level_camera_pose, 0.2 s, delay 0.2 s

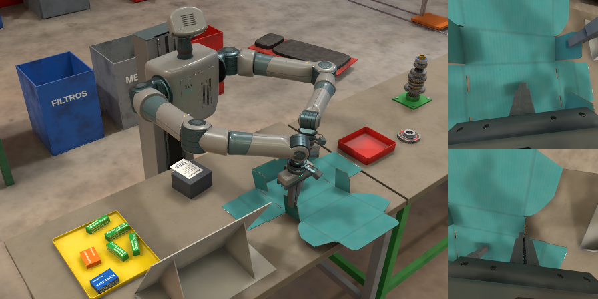R 236 1190 1362, 0 100 10, -79 6 -60, 3. L 285 1248 1528, -14 89 -43, -74 -38 -56, 0. Base. Camera 1266, 0 57 82, 100 1 0
R559798591500600510421506440003 L571812632486589457426462444000 B500500500

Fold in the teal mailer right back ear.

R552797602498600506421502439000 L572815632487590457426463444000
